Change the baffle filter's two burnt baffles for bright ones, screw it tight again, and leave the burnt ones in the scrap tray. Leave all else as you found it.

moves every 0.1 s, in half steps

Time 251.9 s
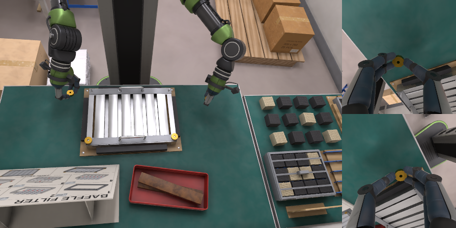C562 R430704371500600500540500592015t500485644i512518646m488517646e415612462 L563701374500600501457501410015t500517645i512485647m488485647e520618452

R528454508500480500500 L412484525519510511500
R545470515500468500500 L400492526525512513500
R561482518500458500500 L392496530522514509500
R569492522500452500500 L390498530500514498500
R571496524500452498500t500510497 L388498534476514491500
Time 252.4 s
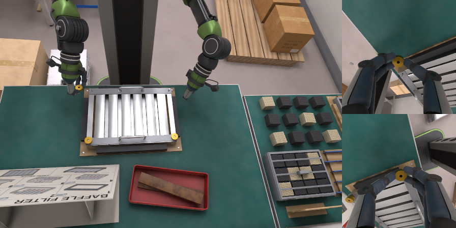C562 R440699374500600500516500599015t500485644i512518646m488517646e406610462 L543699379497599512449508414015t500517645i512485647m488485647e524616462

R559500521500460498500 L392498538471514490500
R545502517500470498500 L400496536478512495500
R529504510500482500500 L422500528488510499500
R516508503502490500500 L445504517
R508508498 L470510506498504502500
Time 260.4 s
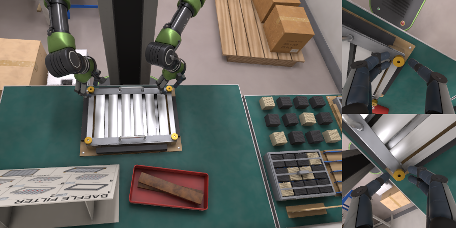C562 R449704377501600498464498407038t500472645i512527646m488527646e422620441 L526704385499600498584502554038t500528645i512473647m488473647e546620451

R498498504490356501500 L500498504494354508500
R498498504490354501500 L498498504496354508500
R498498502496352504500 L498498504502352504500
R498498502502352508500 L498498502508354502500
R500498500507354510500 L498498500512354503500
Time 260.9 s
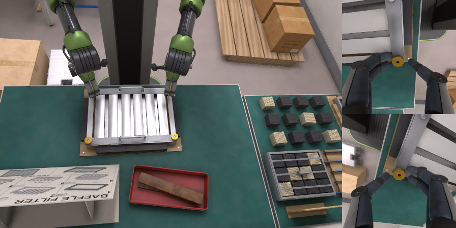C562 R448704377504600495561494421038t500472645i512527646m488527646e418620438 L525704386500600494497506600038t500528645i512473647m488473647e540620452

R500498498507356510500 L498498498512356503500
R500498498506356508500 L498498500508356504500
R498498500502356506500 L498498500504356502500
R498498502500356504500 L498498502502356502500
R498498502500356502500 L498498504500354502500
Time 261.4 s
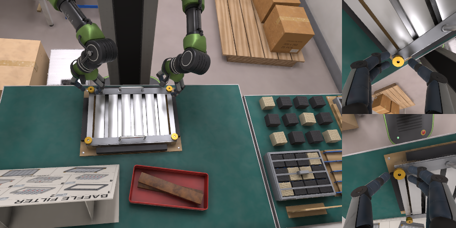C562 R448704377501600500600499501038t500472645i512527646m488527646e411619439 L525704385501600500419501559038t500528645i512473647m488473647e535619457

R498498502498354500500 L500498502500354500500
R500500500498354500500t500505500i500496500m500496500 L500500500500354500500t500496500i500505500m500505500
R500502500498354500500 L500502500498356500500
R502504500498360500500t500505500i500496500 L500504500498360500500t500496500i500505500m500505500
R502504500498368498500t500505500i500496500m500496500 L502506500498368500500t500496500i500505500m500505500
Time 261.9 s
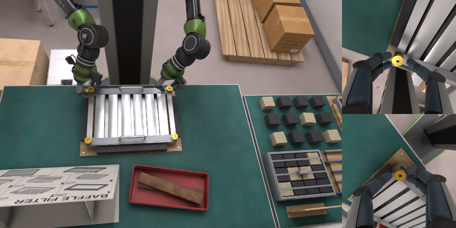C562 R448705377499600502543499590030t500476645i512523646m488523646e400614448 L525705385501600502412502453030t500525645i512477647m488477647e533613471

R502504500496396498500t500505500i500496500 L502504498496396500500t500496500i500505500m500505500
R502502498496436498500t500505500i500496500m500496500 L500502498494436500500t500496500i500505500m500505500
R502500498t500505500i500496500 L500500498t500496500i500505500m500505500
Rt500505500i500496500m500497500 Lt500496500i500505500m500505500
Rt500505500i500496501m500497501 Lt500496501i500501500m500505500
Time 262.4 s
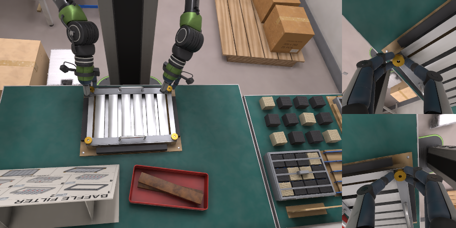C562 R448705377499600500498500600020t500482646i512519646m488519646e400612455 L525705385500600500443500418020t500520645i512482647m488483647e538611476

Rt500499500i500501501m500497501 Lt500499500i500500499m500505500
Rt500501499i500499499m500501500 Lt500498499i500504498m500503499
R500500502500506500500t500507497i500495498m500496498 L500500500500506500500t500493497i500510497m500506497
R500500502500532500500t500514495i500490497m500493497 L500500500500532500500t500489495i500512496m500508496
R500500502500564500500t500513495i500492497 L500500500500564500500t500490496i500511497
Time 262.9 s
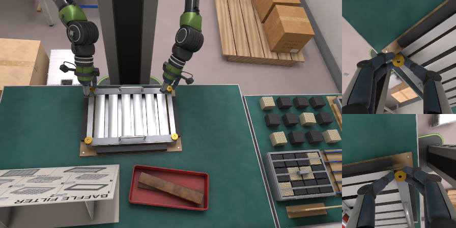C562 R448705377499600500502500600016t500484645i512517646m488517646e400612454 L525705385500600500439500421016t500518645i512484646m488486646e538611476

R498500502500598500500t500514494i500492497m500492497 L498500500500598500500t500490496
R498500502500622500500t500515494i500491497m500492497 L498498502500622500500t500488496i500510497m500508497
R498500502500638500500t500517493i500490496m500491497 L498498502500636502500t500487495i500512496m500509497
R500500502500644502500 L500498502500642502500t500486494i500514495m500511496
R500498502500646502500t500516494 L500498502502644502500
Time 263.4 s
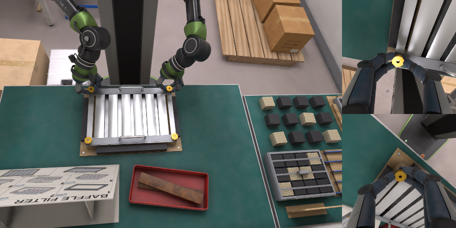C562 R448705377501600500574499568014t500485645i512516646m488517646e403616444 L525705385502600499401502489014t500516644i512483647m488486646e532615466

R500498502502644502500 L500498502502646502500t500487495
R502498502502644502500 L500498502504646502500
R502498502502644502500 L500498500504646500500
R502500502500644500500 L500498500502644500500
R502500502498644496500 L500498502500644500500
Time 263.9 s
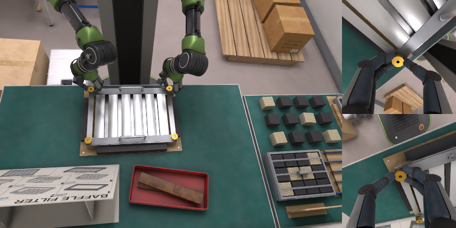C562 R448705377501600499597499474014t500485645i512516646m488517646e414620437 L526705386501600498438502578014t500516644i512484647m488486646e537619454

R502498502496646494500 L500498502494644498500
R502498500494646492500 L498498502492644498500
R504498498498648494500 L498498502494646498500
R504498498504648496500 L498498502500646496500
R504498496510646499500 L498498500506646494500
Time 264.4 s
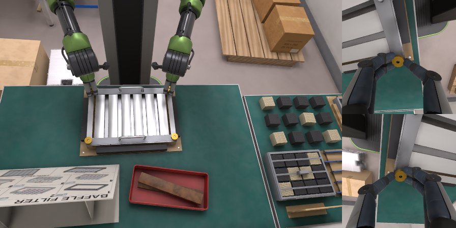C562 R448705378501600495529495404014t500485645i512516646m488517646e419620438 L526705385498600494533506594014t500516644i512484647m488486646e541620451

R502498496510644499500 L498498500508646492500
R502498496508644498500 L498498500506646492500
R502498496504646498500 L498498500502646494500
R500498496502646498500 L500498502500646496500
R500498498500646498500 L500498502500646496500
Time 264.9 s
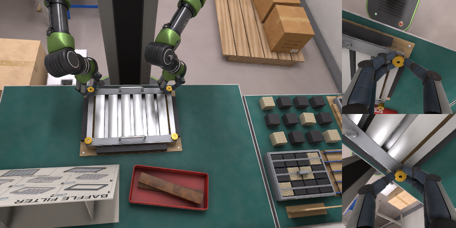C562 R449705378499600500435499424014t500485645i512516646m488517646e422619444 L526705385498600500597502523014t500517644i512484647m488487646e548619452

R500498498500646498500 L500498502498646498500
R500498498498648498500 L500498502498646498500
R498498498498648498500 L500498502498646498500
R498498498498644498500 L500498502498644498500
R498498500498632498500 L500498502498632500500
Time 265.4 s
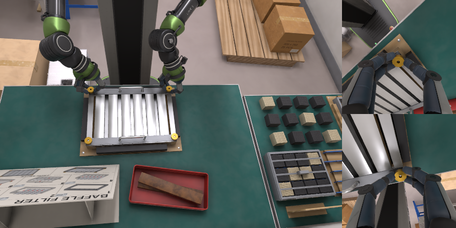C562 R449706377499600501401499515014t500485645i512516646m488517646e422615458 L526705385499600502571502430014t500517644i512484647m488487646e557615462

R498498500498616498500t500512495i500492497m500492497 L500498502496616500500t500490496i500510496m500509496
R498498500498590498500t500504498i500497499m500497499 L500498502496590500500t500496499i500503499m500503499
R498498502496562498500t500499500i500501500m500501500 L500498502496564500500t500501500i500499500m500499500
R500498502496536500500t500498500i500502500m500503500 L502498500496536500500t500502500i500498500m500498500
R500498502498518500500t500498500i500504500m500504500 Lt500503500i500497500m500496500
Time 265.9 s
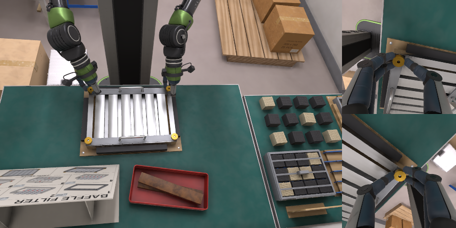C562 R449705377500600500427500568018t500482646i512517646m488518646e415612463 L525705385500600501519501402018t500519645i512483647m488485646e556611471

Rt500497500i500505500m500505500 Lt500503500i500496500m500496500
Rt500490499i500511500m500508500 L500500500t500510500i500490500m500487500
Rt500488500i500508501m500506501 Lt500507501m500487500
Rt500492500m500505501 Li500494500m500490500
Rt500498500i500501500 Lm500497500
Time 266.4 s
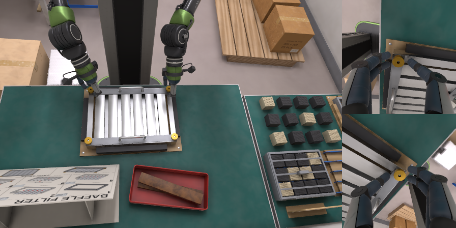C562 R449705377500600500429500570038t500471645i512527647m488526646e414611463 L526705385500600500516500401038t500528646i512474647m488472647e555611472

Rt500501500 Lm500501500
R500500498
hold
hold
hold
R500498500500468500500 L500496502500470500500
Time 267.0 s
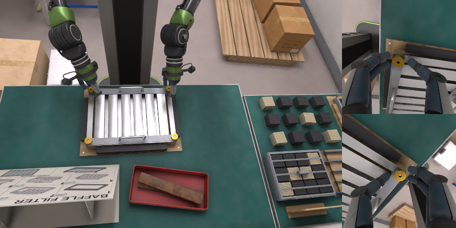C562 R449705377500600500428500570038t500472645i512527646m488527647e414611463 L526705385500600500517500401038t500528646i512473647m488473647e555611472

R500496500500434500500 L502494502500436500500
R502494500500398500500 L502492500500400500500
R502492500500376498500 L502494498500376500500
R502494498500362498500 L502496498500362498500
R502496500500356498500 L500496498500356498500
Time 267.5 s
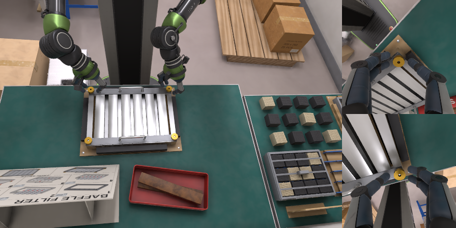C562 R449704377499600499400499502038t500472645i512527646m488527647e422615458 L526704385498600500579501439038t500528646i512473647m488473647e557614463

R500498500500354498500 L500498500500354498500
R500498502502354498500 L500498502502354498500
R498498504504354500500 L500498502502354498500
R498498504502354500500 L500498502502354498500
R498498504500356502500 L500498504500356502500
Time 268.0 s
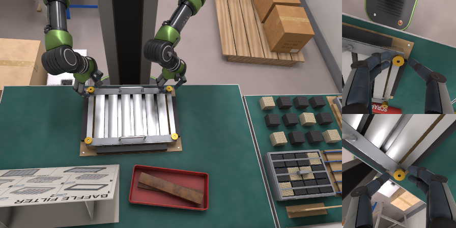C562 R449704377501600498446499416038t500472645i512527646m488527647e422619444 L526704385499600498593502536038t500528646i512473647m488473647e548619453

R498500502496356502500 L500498504498356506500
R498498502492356502500 L500498506496356508500
R498498504490354501500 L498498504494354508500
R498498504492354504500 L498498504498354506500
R498498502498352506500 L498498502504352504500
